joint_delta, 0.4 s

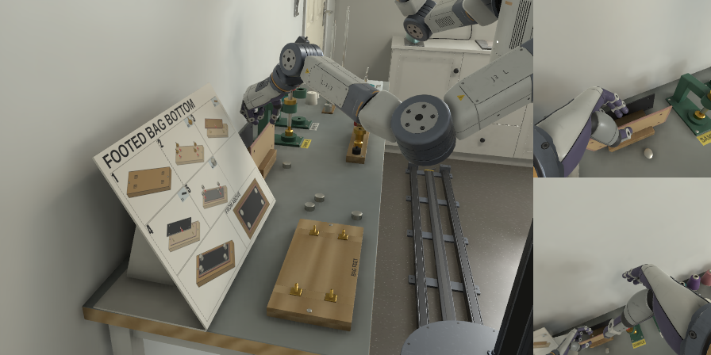R joints 39 64 3 116 -113 84 -91, 545 -363 458, 49 66 -57, 75 -66 -11, 96, tips 15 -12 123, 21 106 124, 4 106 125, -13 107 122, -28 104 102. L joints 54 8 -54 76 39 -62 49, 646 -89 138, -8 -41 -91, -98 19 0, 26, tips 15 -26 124, 24 -68 125, 6 -67 125, -10 -41 66, -21 -39 59. Torso joints 781. Base. Camera 576 1036 515, 5 -90 -43, -100 -6 2

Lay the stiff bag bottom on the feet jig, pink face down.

R499500501499501499499500 L496497498491493508502500t500500500i500500500m500500500r500500500l500500500 B500500500
